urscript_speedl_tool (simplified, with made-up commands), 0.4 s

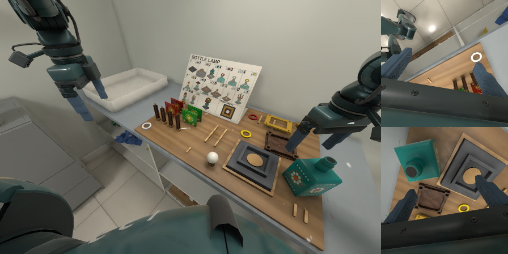R 336 281 229, 0 100 1, -100 0 -8, 104. L -285 209 328, 0 100 -1, -16 1 99, 110. Base. Head 11 42. Camera 475, 0 68 74, 100 0 0

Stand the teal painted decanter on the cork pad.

right: speedl(in_tool([0.076, -0.112, -0.002, 0.01, 0.00, 0.13]), a=5)
right: rq_move(14)
left: speedl(in_tool([0.000, 0.000, 0.000, 0.00, 0.00, 0.00]), a=5)
left: rq_move(0)
set_base([0.000, 0.000, 0.000])
set_head([0.00, 0.00])
